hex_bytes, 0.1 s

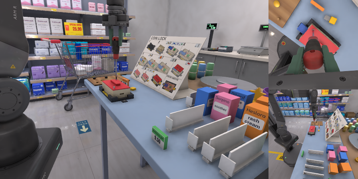R -84 39 751, 0 100 1, 96 0 -26, 31. Base. Camera 266, 1 33 94, 100 -3 0

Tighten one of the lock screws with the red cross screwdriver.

800800800800800800FFF800800800
